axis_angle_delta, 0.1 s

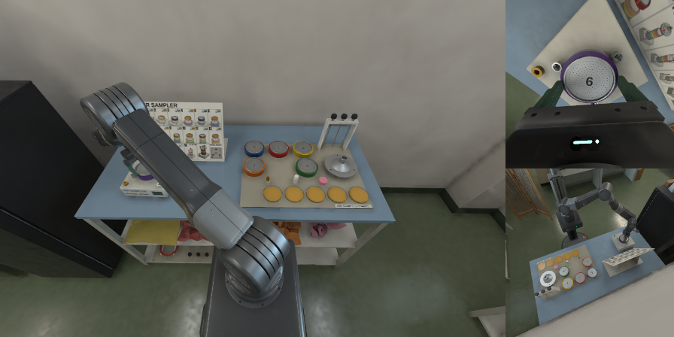R 520 503 870, 0 0 -100, 81 -58 0, 105. Base. Head 1 49. Camera -91 5 1571, 65 1 -76, 2 -100 0

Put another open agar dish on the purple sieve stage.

position: -0.1 -1.0 1.7
head: -0.1 0.0
